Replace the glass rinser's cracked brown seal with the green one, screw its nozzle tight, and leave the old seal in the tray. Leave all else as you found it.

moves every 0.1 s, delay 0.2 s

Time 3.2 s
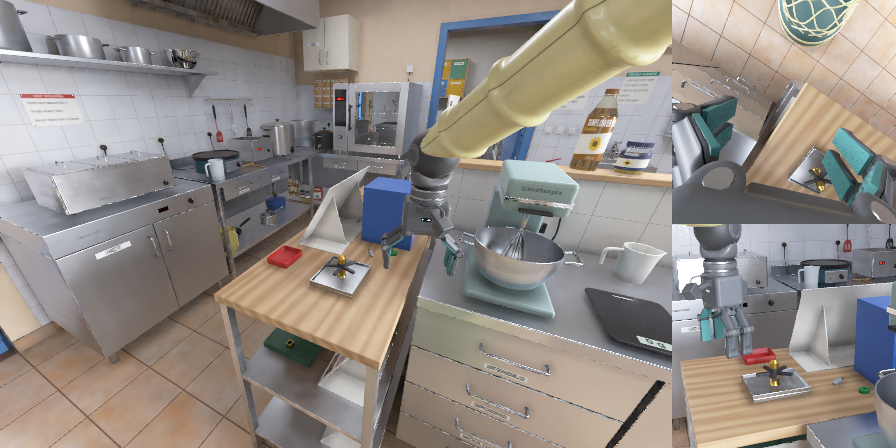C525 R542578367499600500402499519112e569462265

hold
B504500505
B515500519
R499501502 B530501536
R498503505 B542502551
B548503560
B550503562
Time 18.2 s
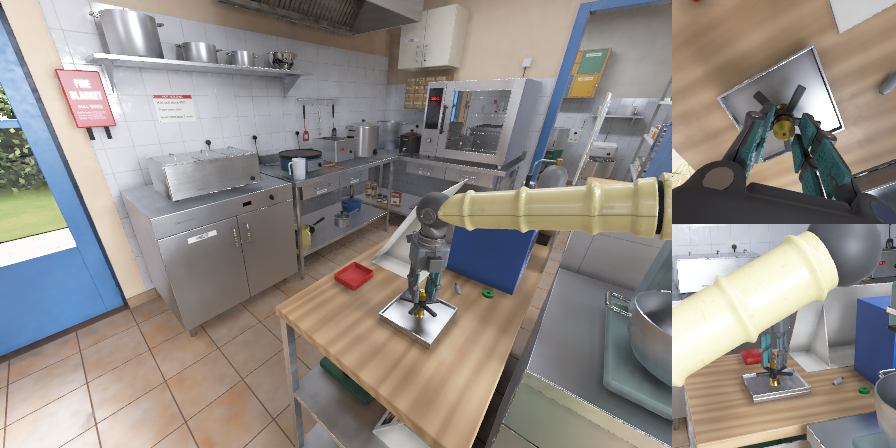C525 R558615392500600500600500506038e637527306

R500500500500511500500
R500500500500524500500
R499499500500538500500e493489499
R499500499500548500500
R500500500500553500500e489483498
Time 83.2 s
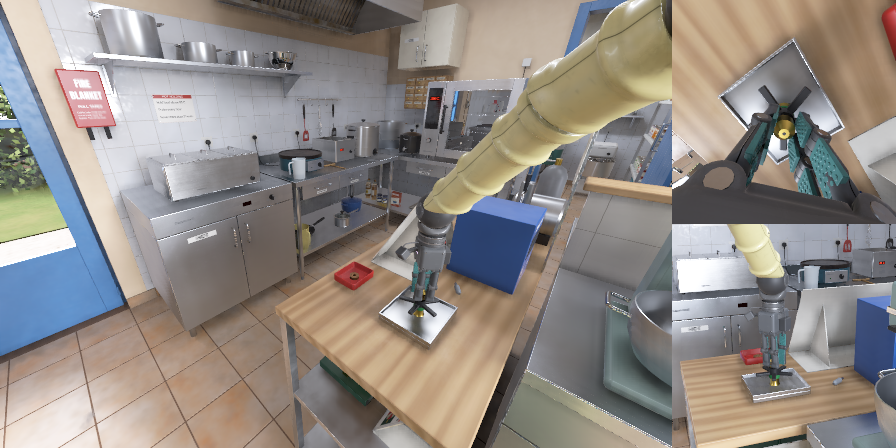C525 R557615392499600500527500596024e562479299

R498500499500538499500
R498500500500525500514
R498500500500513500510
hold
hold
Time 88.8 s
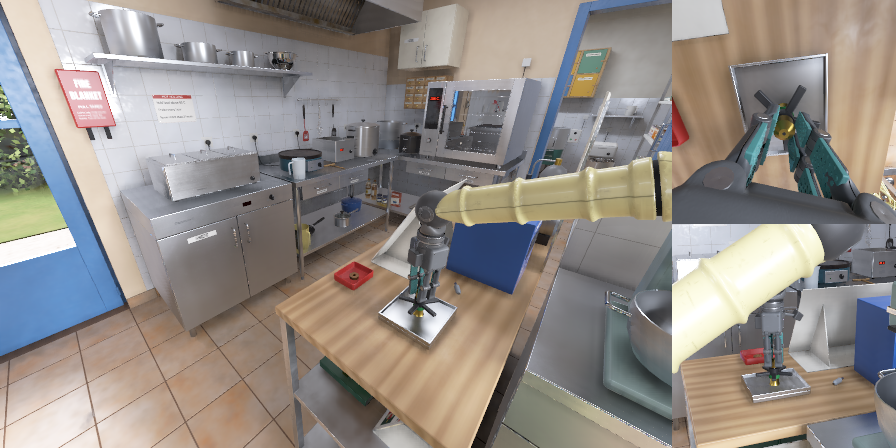C525 R557615392500600500519500402024e628514305

R498502500500556500500
R498502500500556500500e477477497
R498502500501556500500
R499502500501555500500e473477497
R499502500500556500500
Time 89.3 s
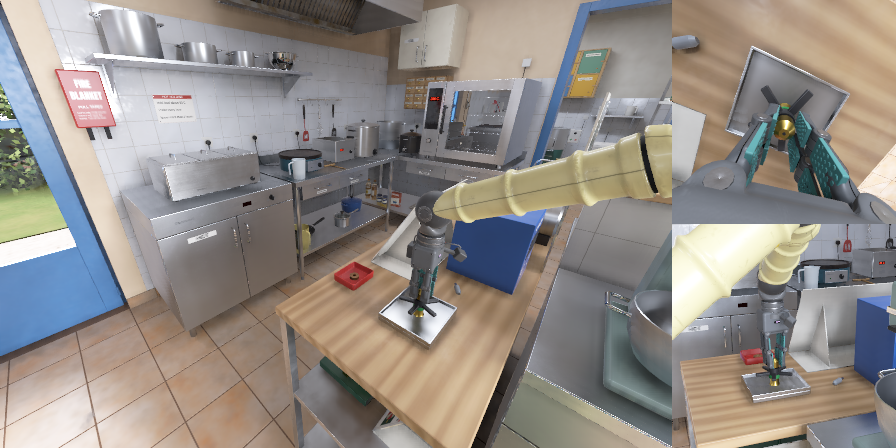C525 R557615392500600500419500441024e616502303

R498502500500556500500e466477497
R498502500500556499500e463478498
R498502500500556499500
R499502500500556499500e459480498
R499502500500556499500
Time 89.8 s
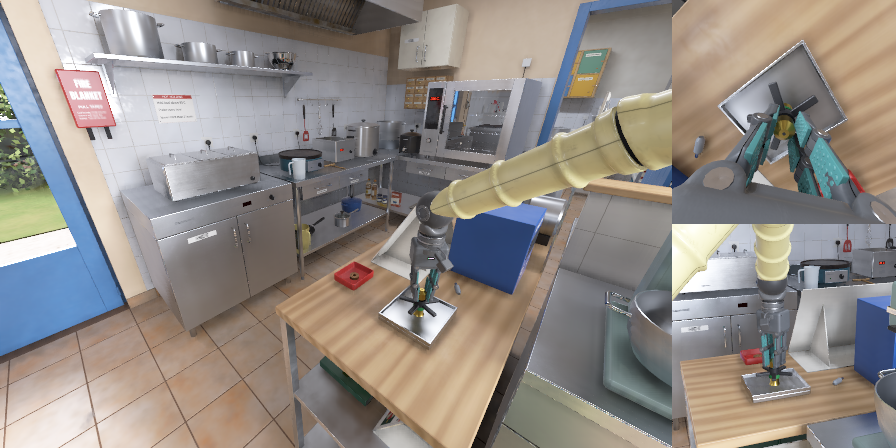C525 R557614392499600500404500529024e599490301

R499502500500556499500
R499502500500556499500e453485499
R499502500500556499500
R499502500500556499500e452490499
R499501499500556499500
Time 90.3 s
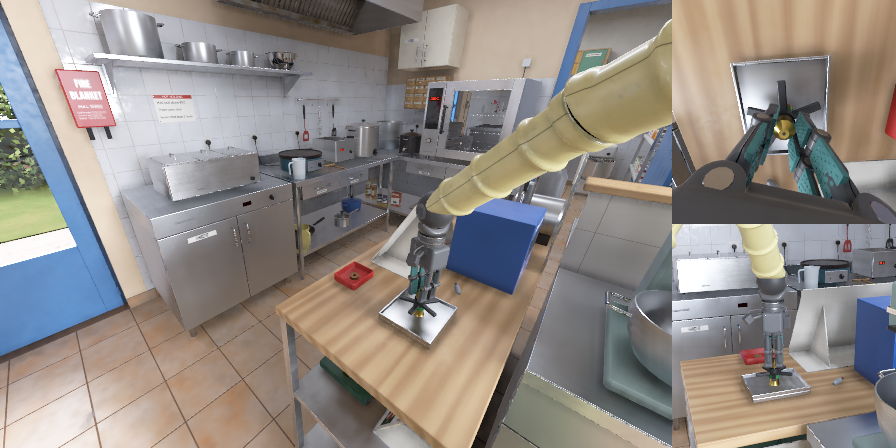C525 R557615392499600500476500597024e576482300

R499501499500556499500
R499501499500555499500e450498501
R499501499500545499500
R499501499500531499514
R499501499500517499510
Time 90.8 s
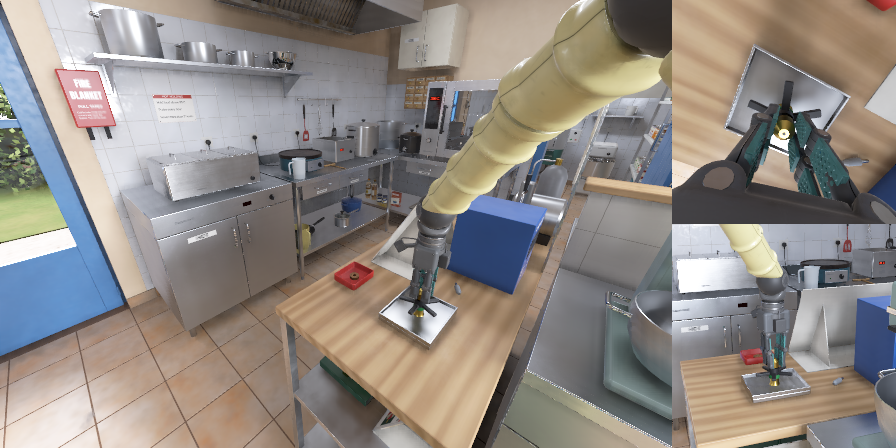C525 R557615392499600500570500572024e553479299

hold
hold
R500500501500499500500
R500500501500490500500
R500499500500477500500e521499499
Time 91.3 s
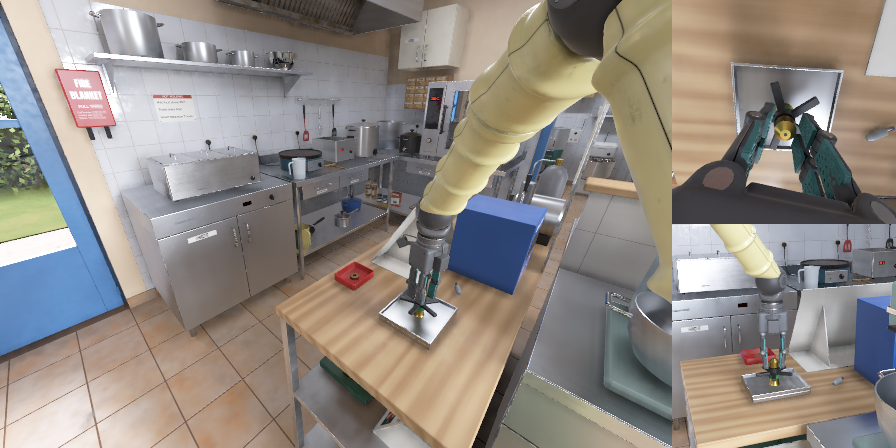C525 R557615392500600500583500555034e548480299

R500500499500462500500
R501500500500451500500e543501500
R500500501499446500500
R499500501499445500500e548506501
R499500500500445500500
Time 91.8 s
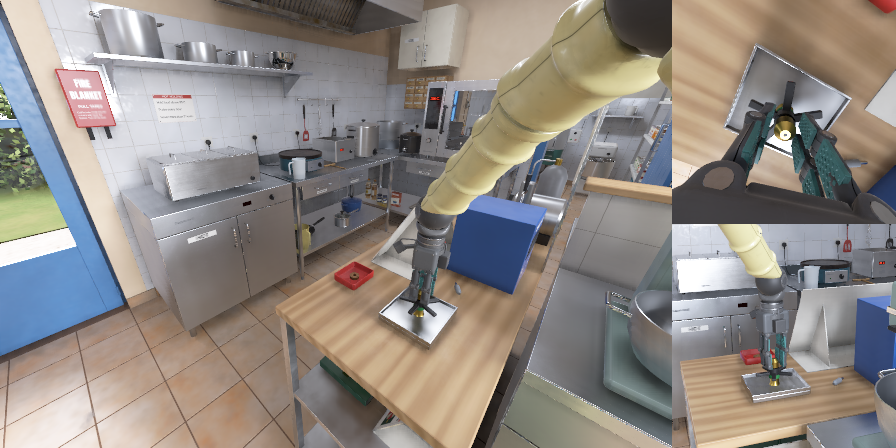C525 R557615392500600500535500593034e565480299

R500500499500445500500e547510501
R500500500500445500500
R500500500499445500500
R499501500499444500500e545519503
R499500500500444500500
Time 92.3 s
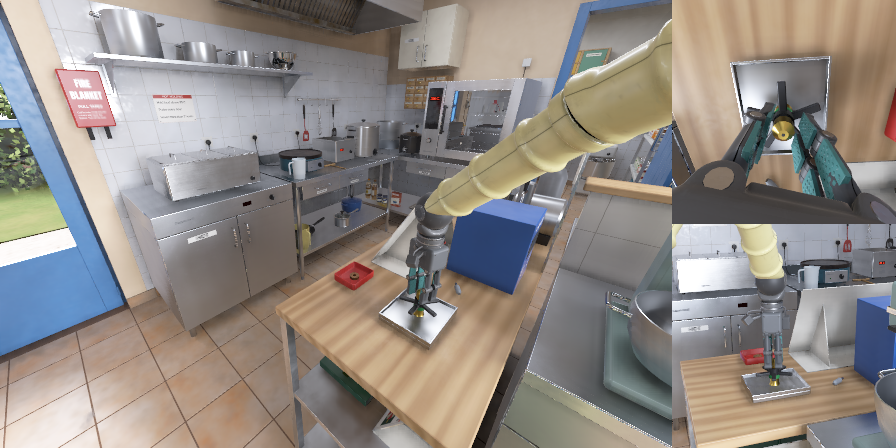C525 R557615392500600500438500579034e589486300

R500500500500446501500
R499500500499445500500e538523504
R500500500499444500500
R500501500499445500500
R500500499500445500500e530524503
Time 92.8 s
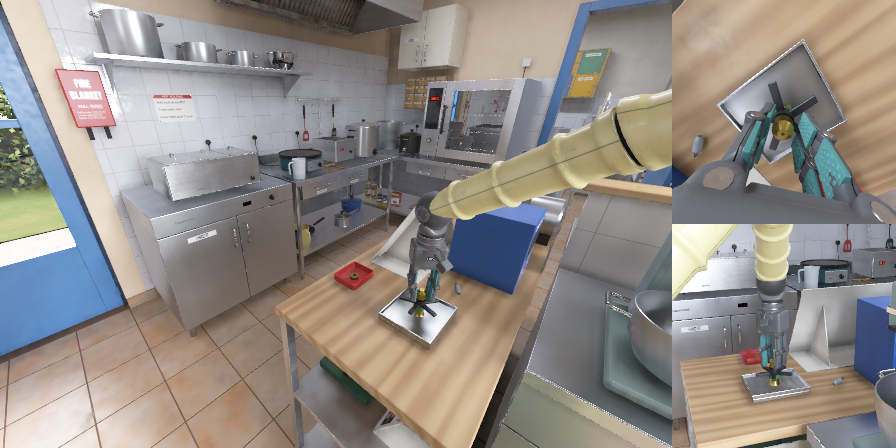C525 R557615392500600500403500477034e610497302

R499500499500445500500
R500500500500445500500e525524503
R499500500500445500500
R499500500499445500500e521524503
R499500499499445500500
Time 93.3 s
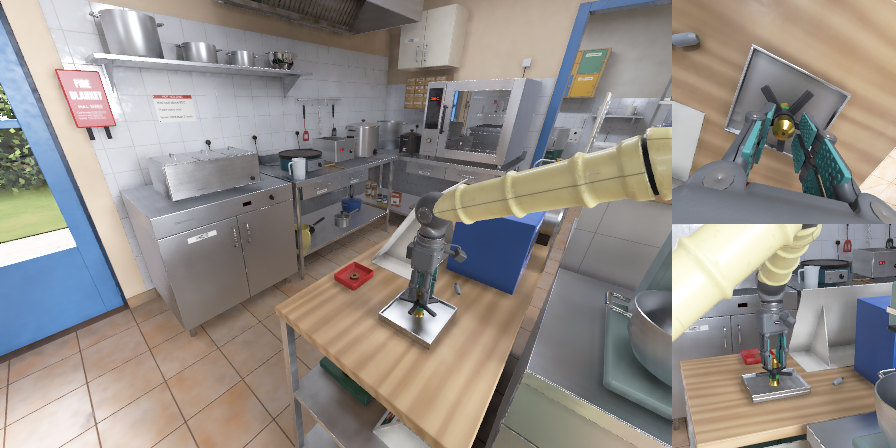C525 R557615392500600501470501405034e624509304

R500500500500445500500e518522503
R500500500500444500500
R500500500500446500500e514521503
R499500500499446500500
R500500500499447500500e511519503
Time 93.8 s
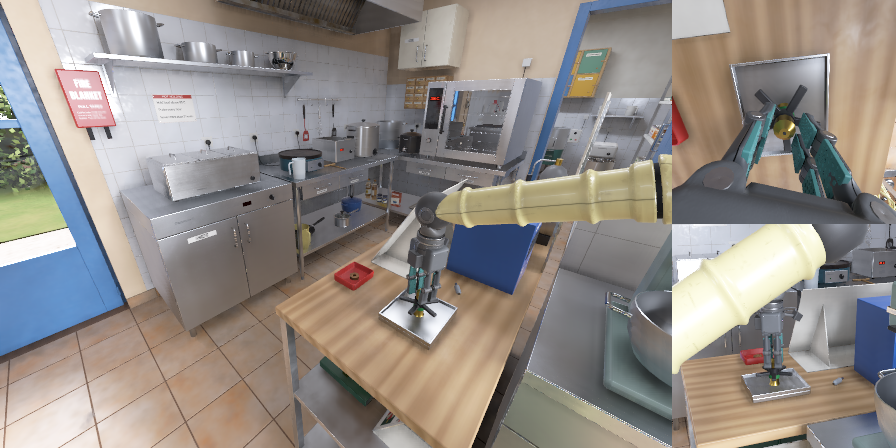C525 R557615392500600500558500418034e633521305

R500500499500447500500
R500500499500456500500e509514501
R499500500500467500500
R499499501500481500500
R500500500500492500500
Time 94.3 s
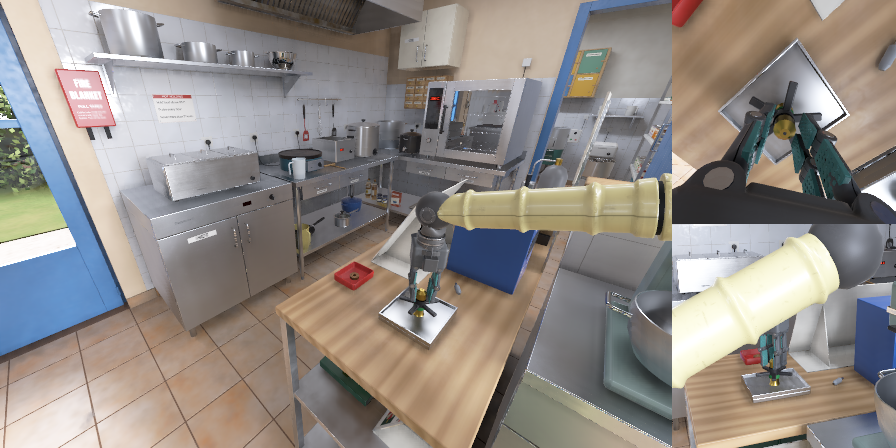C525 R557615392500600500600500495034e638529307

R500500499
R500500499500500500483
hold
hold
hold
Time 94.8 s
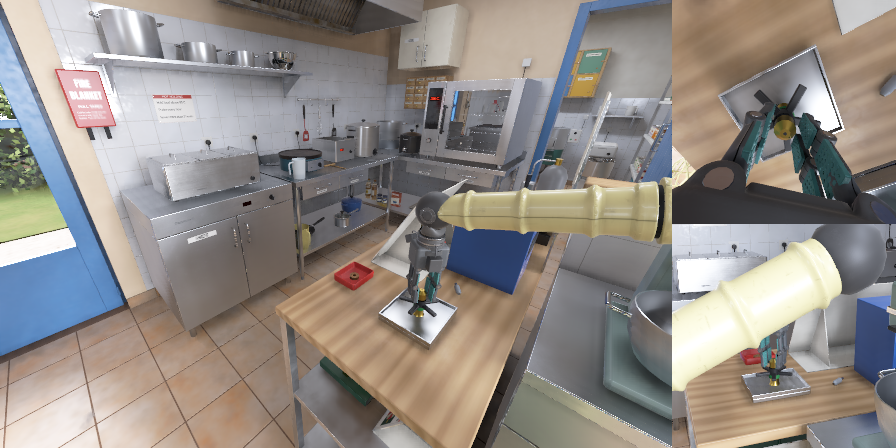C525 R558615392500600500600500507025e638529306

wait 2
R499500500500513500490
R499500500500527500500e496494500
R499500500500540500500
R499501500500548500500e492486498
R499501500500552500500
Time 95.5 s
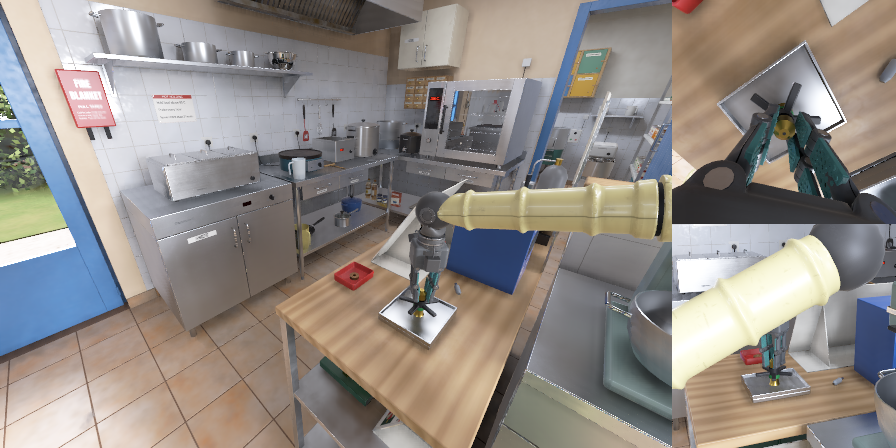C525 R558615392500600500598500480024e636527306

R499501500500553500500e489483498
R499501500501554500500
R499501500501554500500e487481497
R499501500500555500500
R499501500500555500500e484480497
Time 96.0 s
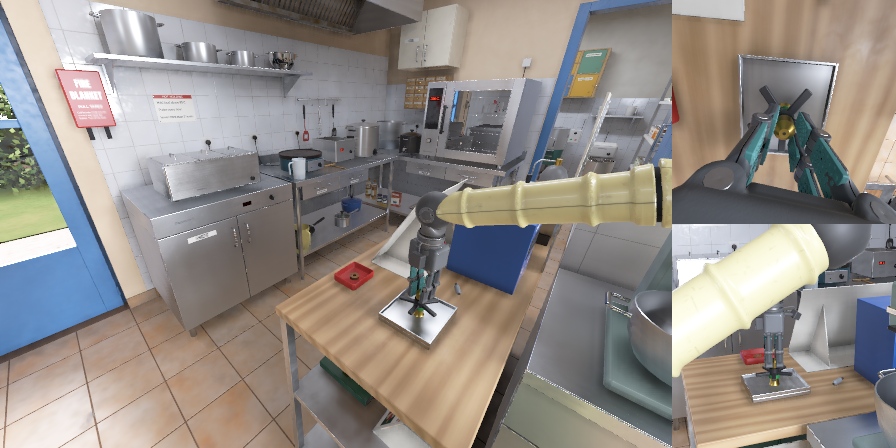C525 R557615392500600500538500408024e630517305

R499501500501555500500
R499501500500556500500e480478497
R499501500500556500500
R499501500500555499500e476477497
R499502500500555499500
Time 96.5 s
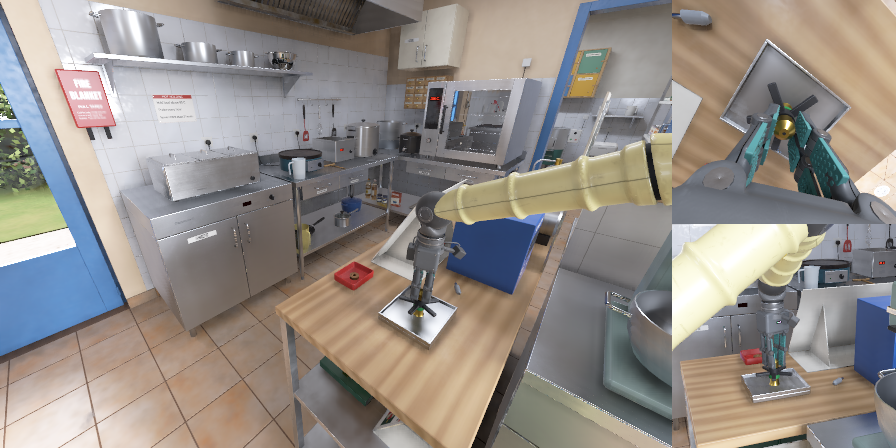C525 R557615392499600500433500426024e620505303

R499502500500555500500e471477497
R499502500500556500500e468477497
R499502500500556499500e465478497
R499502500500556499500
R499502500500555499500e461479498
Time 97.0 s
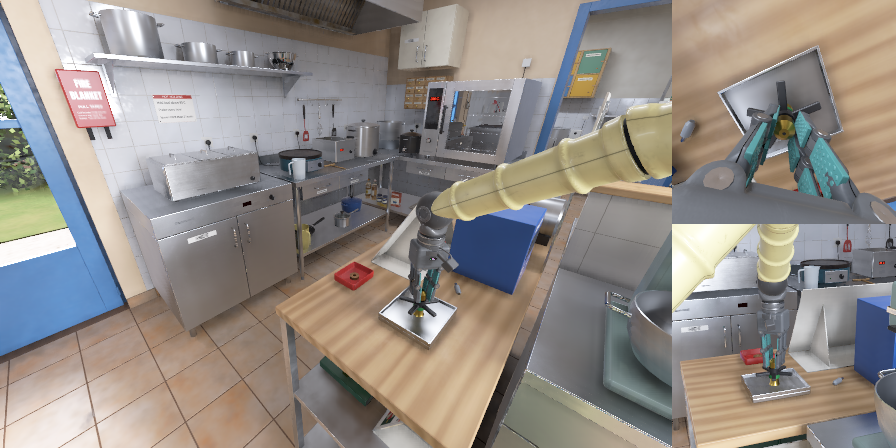C525 R557615392499600500401499510024e604493302

R499502500500555499500
R499502500500555499500
R499501500500556499500e454485498
R498501499500555499500
R499501499500555499500e452489499
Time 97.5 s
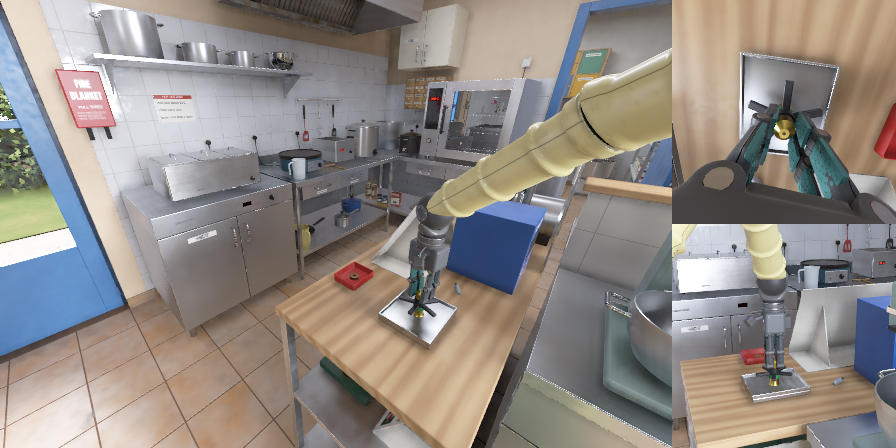C525 R557615392499600500457500590024e583484300

R498501499500555499500
R499501499500556499500e450494500
R499501499500555499500
R499501500500544499500
R499500500500531499515e471501501
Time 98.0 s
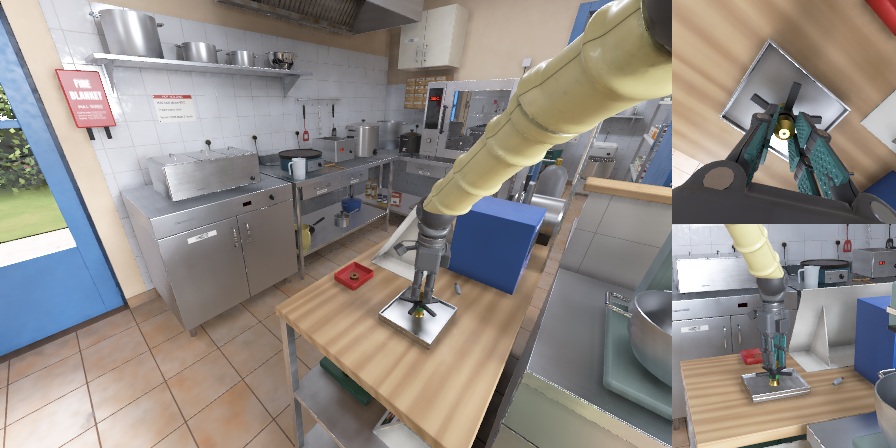C525 R557615392499600500556500583024e558479299

R499500500500516499510
R499500500500506499500
hold
R500500500500499500500
R500500500500489500500
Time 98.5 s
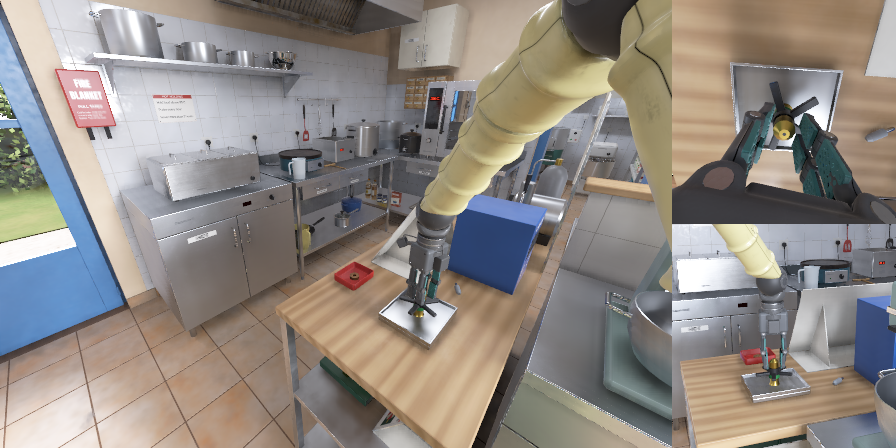C525 R557615392500600500584500555034e550480299

R500500500500477500500
R500500500500462500500e532500500
R500500500499451500500
R500500500499445500500e548504500
R500500500500445500500
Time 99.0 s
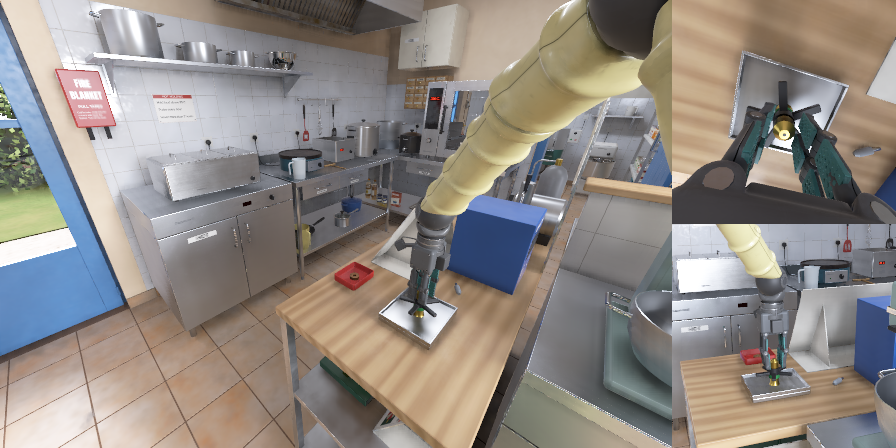C525 R557615392500600500554500584034e562480300

R500500500500445500500e548509501
R499500500500445500500
R499500501500445500500e546515502
R500501500499445500500
R500500500499444500500
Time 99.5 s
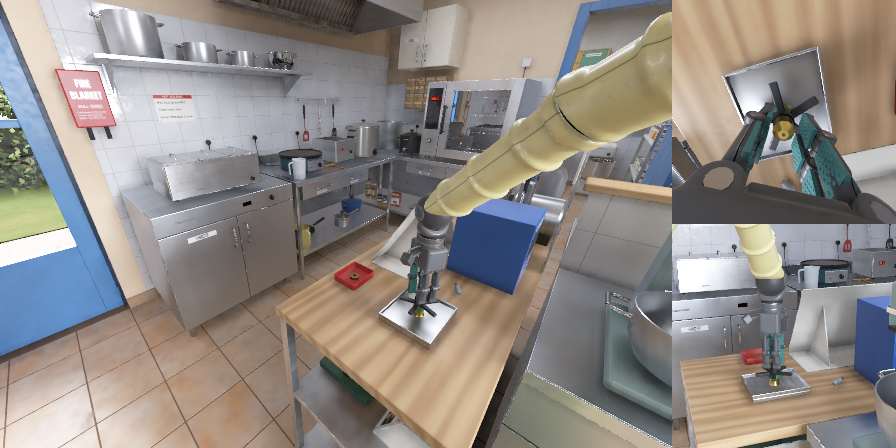C525 R557615392500600500456500590034e587485300

R500500500499444500500e541520503
R499500499500445500500
R500501499500445501500e538523503
R499500500499445500500
R500500500499445500500e532525504
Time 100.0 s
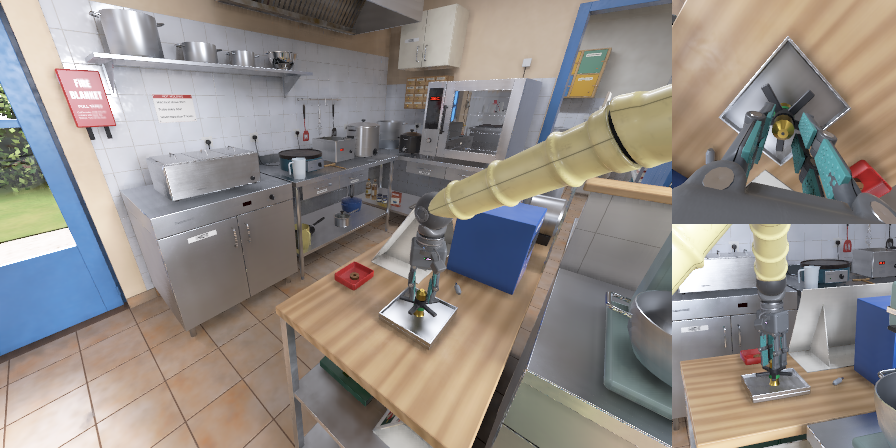C525 R557615392500600500400500508034e608495302

R499500500500445500500
R500500500500445500500e528525503
R500500499500445500500
R499501500499445500500e522524503
R499500500499444500500
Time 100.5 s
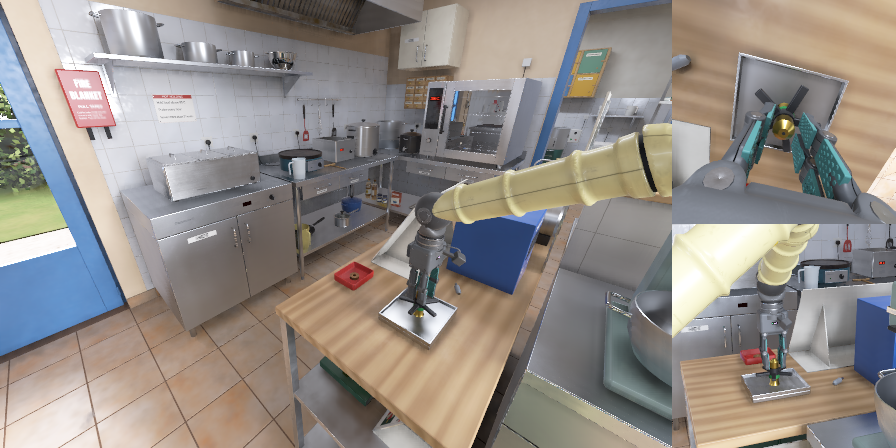C525 R557615392500600500442500419034e623508304

R500500500500445500500e518522503
R499500499500445500500
R499500499500445500500e516522503
R499500500500445500500
R500500500499446500500e512520503
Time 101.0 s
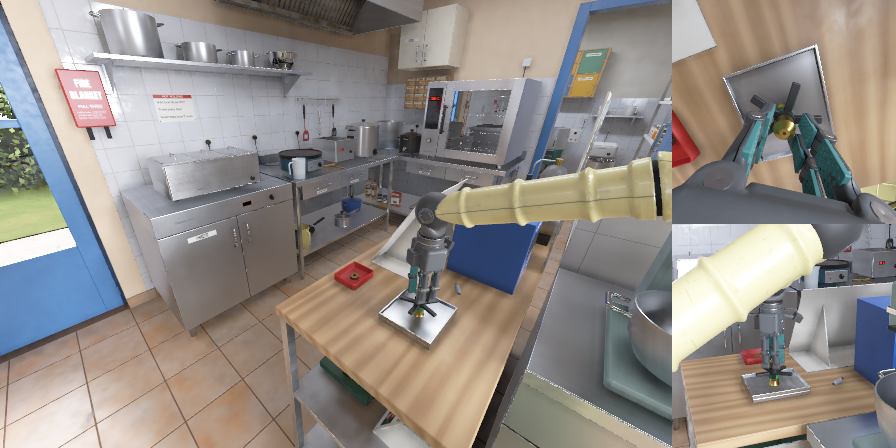C525 R557615392500600500540500408034e632520305

R500499500499448500500
R500499500500448500500e510517502
R500499500500455500500
R500500500500467500500
R499500500500481500500
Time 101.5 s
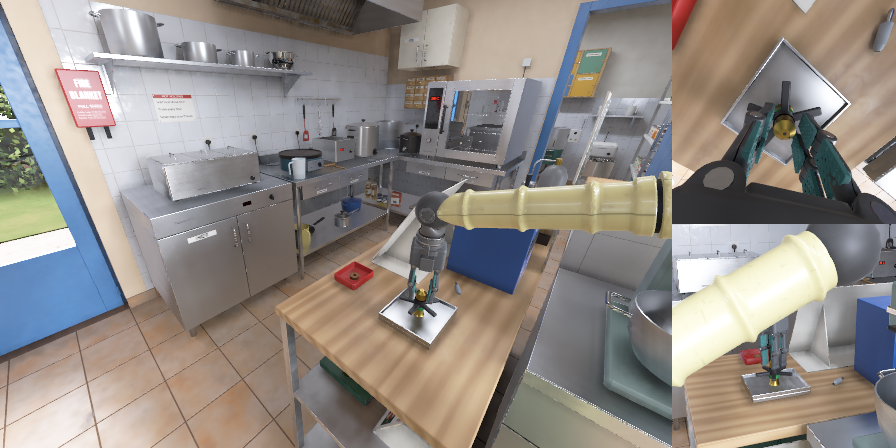C525 R557615392500600500598500482034e638529306

hold
hold
R500500500500500500483
hold
hold
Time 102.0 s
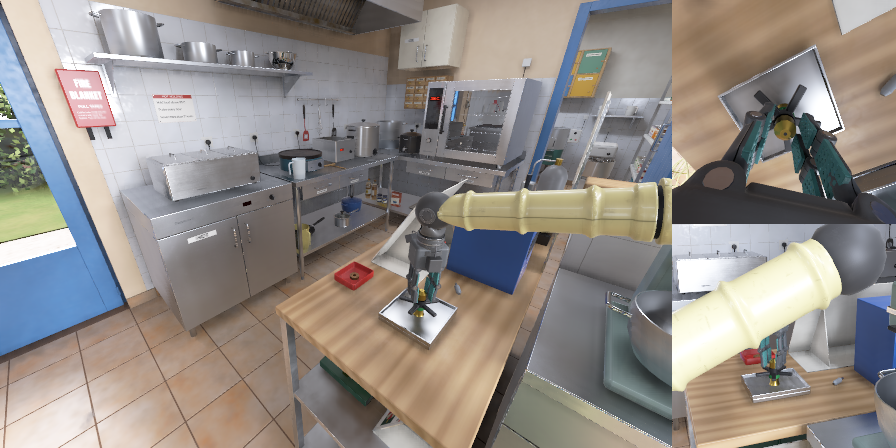C525 R557615392500600500600500506034e638530307

hold
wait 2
R499500500500513500490e500500500
R499500500500527500500
R499500500500539500500
R499501500500548500500e492486498
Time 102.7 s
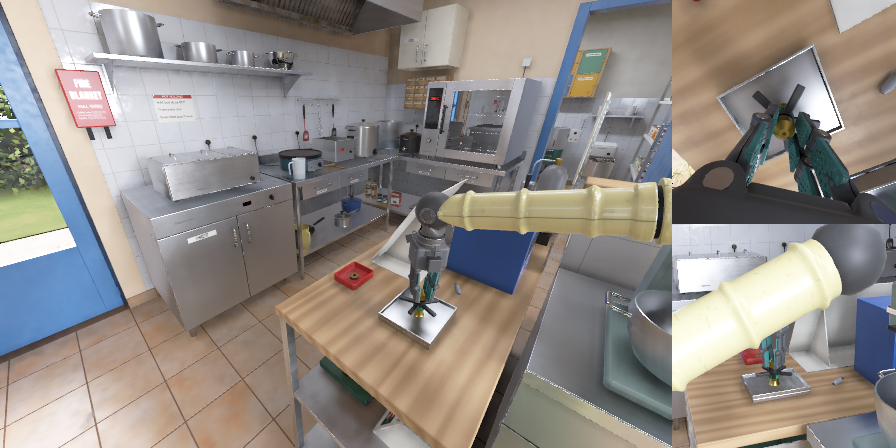C525 R557615392500600500600500494024e637529307

R499501500500552500500
R499501500501553500500e490484498
R499501500501554500500
R499501500501555500500e488481497
R499501500501555500500
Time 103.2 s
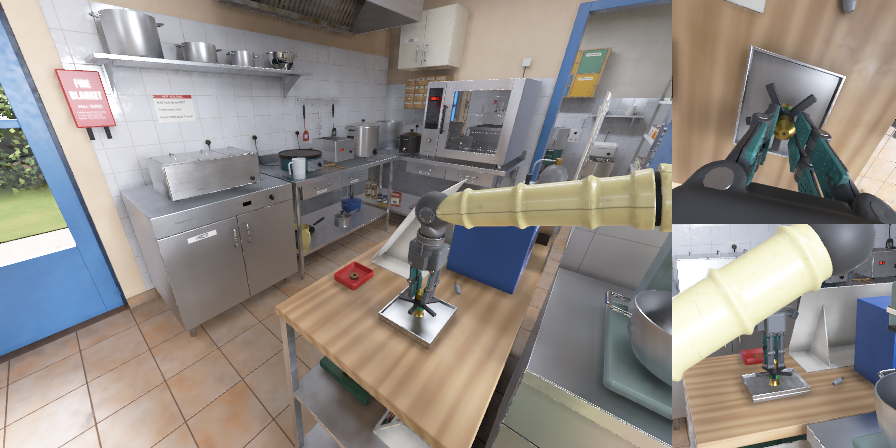C525 R557615392500600500556500417024e632520305

R499501500501555500500e484479497
R499502500501555500500
R499502500501556500500e480478497
R499502500500556500500
R499502500500555499500e476477497
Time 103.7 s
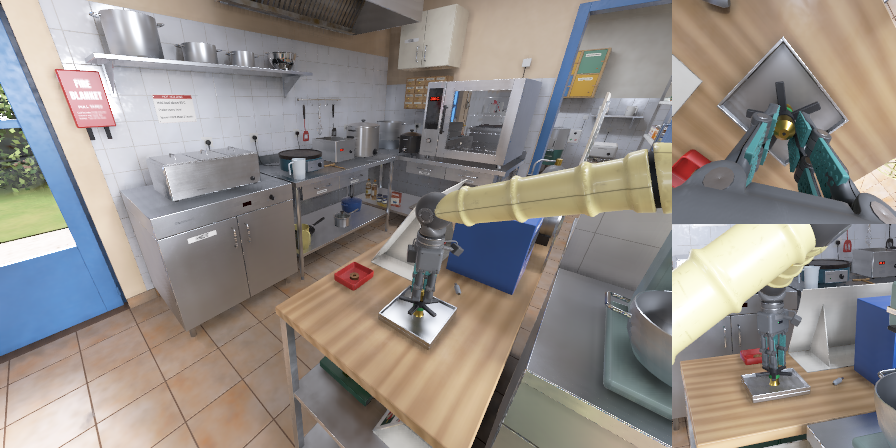C525 R557615392499600500449500414024e623509304

R499502500500555499500
R499502500500556499500e470476498
R499502500500556499500
R499502500500555499500e466477498
R499502500500555499500
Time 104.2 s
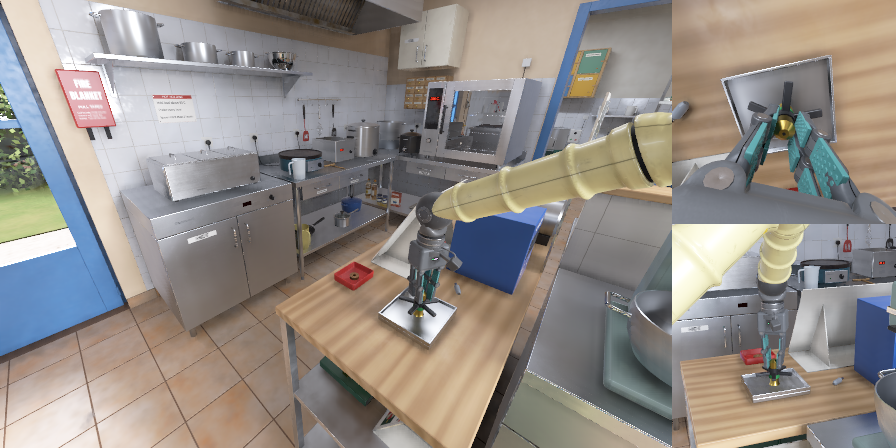C525 R557615392499600500401499490024e609496302

R499502500500555499500
R499502500500555499500e458481498
R499502500500555499500
R499502500500556499500e455484498
R499501500500556499500
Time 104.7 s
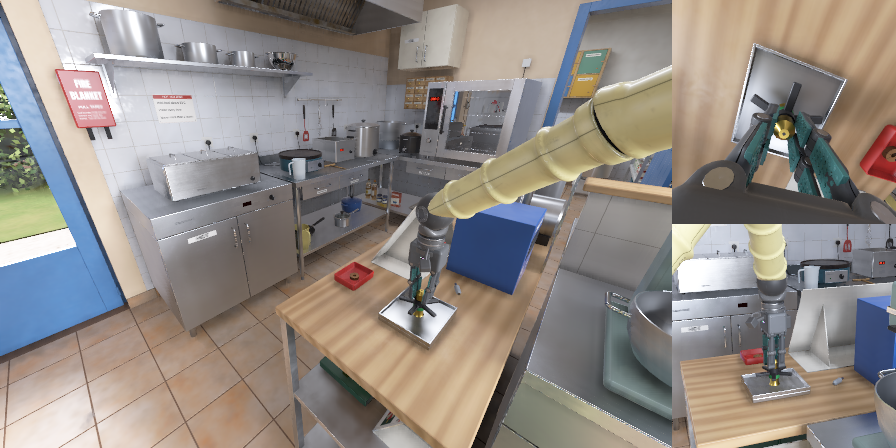C525 R557615392499600500440500580024e589486301

R499501500500556499500
R499501499500555499500e451491499
R499501499500555499500
R499501499500555499500e451496500
R499501499500544499500
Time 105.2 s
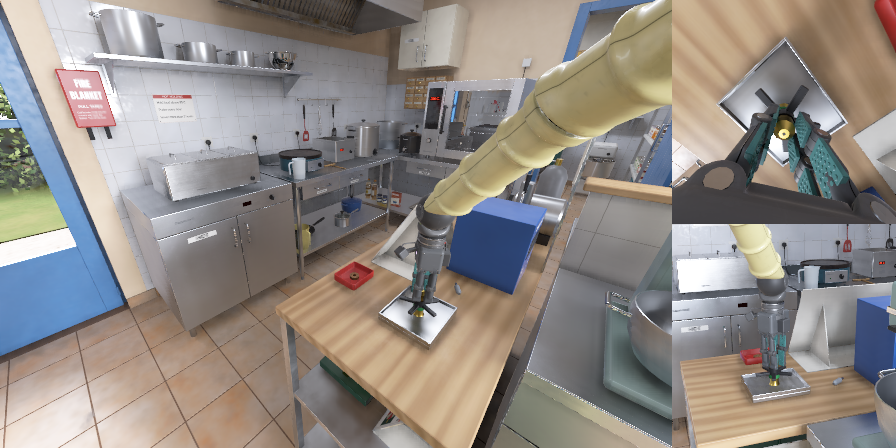C525 R557615392499600500538500593024e565480299

R499501499500531499515
R499501499500516499510
R499500500
hold
hold
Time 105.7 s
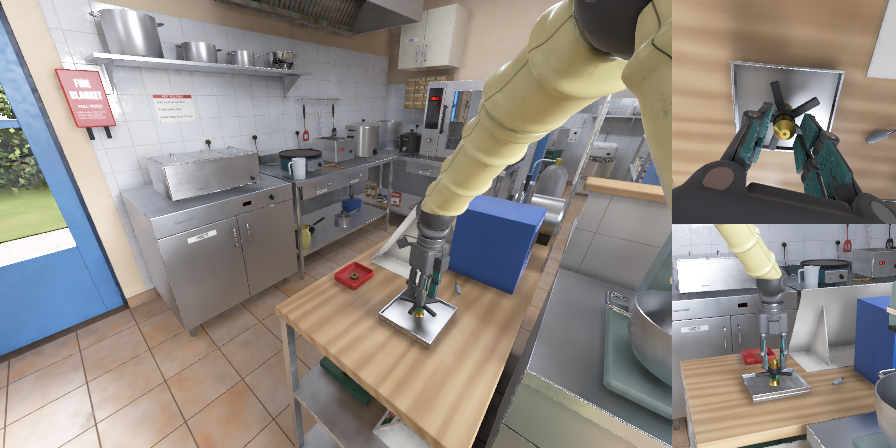C525 R557616392500600500583500555034e552480299

R500500500500490500500
R500499500500478500500
R500500500499464500500e533500500
R500500500499452500500
R500500501500446500500
